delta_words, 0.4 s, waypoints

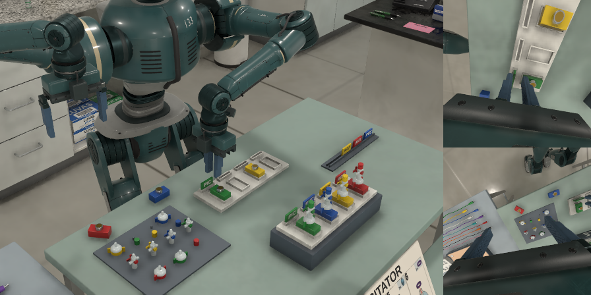R -303 657 1091, 0 100 0, 81 0 59, 110. L -8 880 1234, -1 100 0, 73 0 -68, 20. Base. Camera 946, 1 55 84, 100 -1 0

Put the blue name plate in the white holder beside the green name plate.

R right 0 L right 136 up 5 away 77 tipaway 0 B500500500
